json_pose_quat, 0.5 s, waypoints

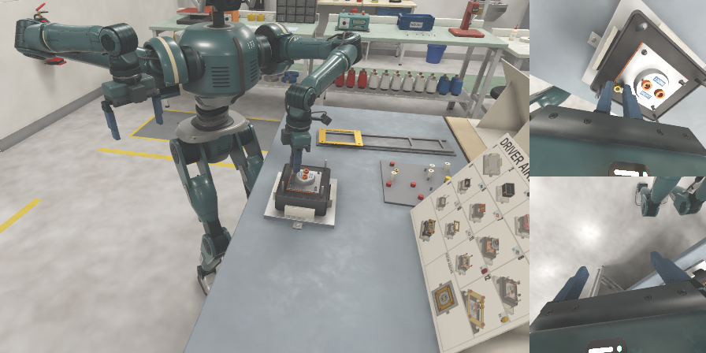R 250 -379 235, 0 0 -100, -18 98 0, 110. L 454 -17 87, 0 -1 -100, 87 -49 1, 18. Base. Camera 1060 -592 604, -66 50 -56, 60 80 1
{"right": {"position": [0.250, -0.379, 0.235], "rotation": [0.002, 0.091, -0.996, 0.000], "gripper": 0.110}, "left": {"position": [0.454, -0.017, 0.087], "rotation": [0.004, 0.862, 0.507, -0.001], "gripper": 0.018}, "base": [0.000, 0.000, 0.000]}

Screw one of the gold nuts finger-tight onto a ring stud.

{"left": {"position": [0.453, -0.017, 0.088], "rotation": [0.004, 0.868, 0.496, -0.001], "gripper": 0.000}}
